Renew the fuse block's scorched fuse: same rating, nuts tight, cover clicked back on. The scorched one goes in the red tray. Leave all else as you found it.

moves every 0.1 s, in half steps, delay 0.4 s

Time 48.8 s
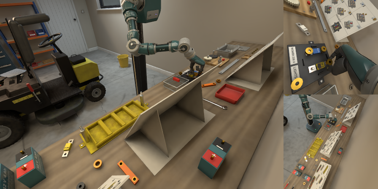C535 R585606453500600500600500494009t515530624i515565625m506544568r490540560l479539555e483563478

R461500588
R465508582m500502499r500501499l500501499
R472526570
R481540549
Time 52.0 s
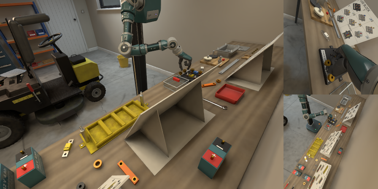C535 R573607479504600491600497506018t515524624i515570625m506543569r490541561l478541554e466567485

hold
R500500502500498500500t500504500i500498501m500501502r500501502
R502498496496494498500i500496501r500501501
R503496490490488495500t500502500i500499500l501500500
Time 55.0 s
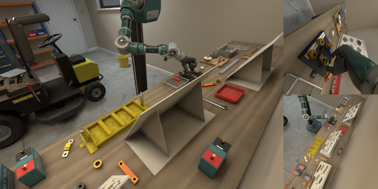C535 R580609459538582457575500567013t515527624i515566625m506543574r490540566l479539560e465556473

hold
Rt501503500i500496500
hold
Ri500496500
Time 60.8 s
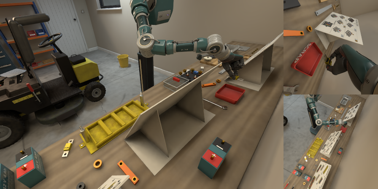C535 R616593404537582457576500565008t514531624i516563625m507545562r490543556l478542551e504550432

R502518504
hold
hold
hold
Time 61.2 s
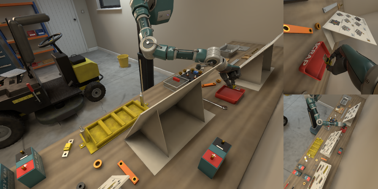C535 R617604403538582457575500566008t514531624i516563625m507545562r490543556l478542551e506553435

hold
hold
hold
R500496502
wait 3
R506520502
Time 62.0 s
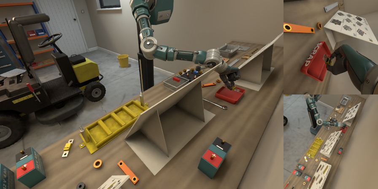C535 R617605404538582457575500566008t514531624i516563625m507545562r490543556l478542551e507554436

R510542503
R508550504
R502542504
R500530504
R500520502
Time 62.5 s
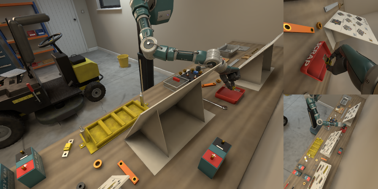C535 R618608403538582457575500566008t514531624i516563625m507545562r490543556l478542551e509555437

R500508502
R500502504
hold
hold
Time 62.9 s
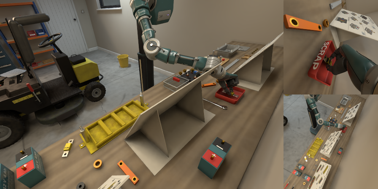C535 R619615403538582457575500566008t514531624i516563625m507545562r490543556l478542551e511557439

R500502504t501504499i501496499
Rt501500500i501500500
Rt500499500i500501500
R500500504t500499500i500502500
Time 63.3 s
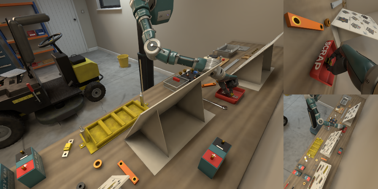C535 R619617403538582457575500566008t514531624i516563625m507545562r490543556l478542551e511557440

Rt500498500i500503500
R500494502t500497500i500503500
R500474502t501494500i500507500m500499504r500499504l500499503
R500448502m500499506
R502422500500508500500i500503500m499500507r501497504l501498506
R502408496500520500500i499500500m499500506r500499505
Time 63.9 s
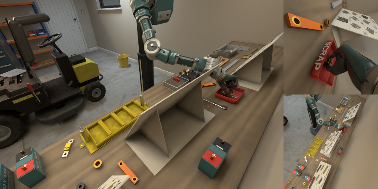C535 R619617403538582457575500566012t514528624i516565625m507545562r490543556l478542551e512557440

R504412492500530500500m500500506r500499505l500500503
R505426490500536500500m500500502r500500504l500500502
R507438490500538500500m500500502
R507442490500538500500r500500502
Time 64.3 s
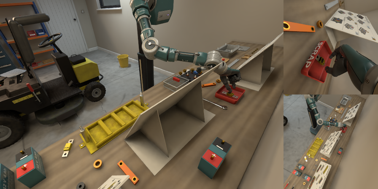C535 R619605403536582455578500563019t515523624i516571625m506544569r490540560l478540556e509555437

R505446490500538500500m500500502l501500501
R505446488500540500500
R505448490500540500500
R507446490498540500500
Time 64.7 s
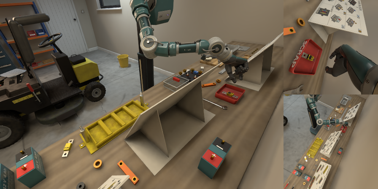C535 R619591400524582448591500541019t515523624i515571625m506543573r490540565l478539558e507552434

R507446488498538500500
R507444488498538500500
R505446488500538500500
R505448488500538502500
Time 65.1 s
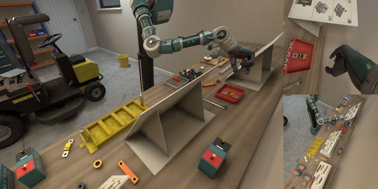C535 R619580397508582444599500514019t515523624i515571625m506543574r490540566l479539559e512552435

R505446488500538502500
R507446488498540502500
R505448488498540500500
R505448486500538500500
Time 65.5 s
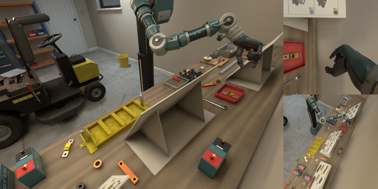C535 R620569394493582443599499487019t515523624i515571625m506543574r490540566l479539559e520550436

R505446486500538500500e552454499
R505444486500538502500
R505446486498538502500
R505448488498536500500
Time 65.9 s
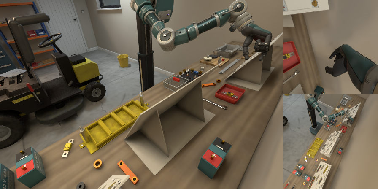C535 R620557390475582449590500457019t515523624i515571625m506543574r490540566l479539559e533543438

R505454490498532500500
R502462492500526500500
R500478498500516500500
hold
